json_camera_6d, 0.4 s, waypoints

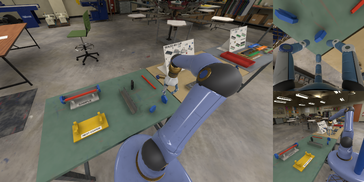R 229 5 744, -1 70 71, 73 -49 48, 52, tips 0 -36 146, 29 17 146, -29 17 146. Base. Camera 1528, 0 -69 -72
{"arm": {"position": [0.229, 0.005, 0.744], "rotation": [-0.685, -0.523, 0.507, 0.729, -0.486, 0.483], "gripper": 0.052, "thumb": [0.000, -0.036, 0.146], "index": [0.029, 0.017, 0.146], "middle": [-0.029, 0.017, 0.146]}, "base": [0.000, 0.000, 0.000]}

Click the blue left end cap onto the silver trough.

{"arm": {"position": [0.226, 0.017, 0.769], "rotation": [-0.478, -0.631, 0.611, 0.879, -0.342, 0.333], "gripper": 0.058, "thumb": [0.000, -0.037, 0.146], "index": [0.032, 0.019, 0.146], "middle": [-0.032, 0.019, 0.146]}, "base": [0.000, 0.000, 0.000]}
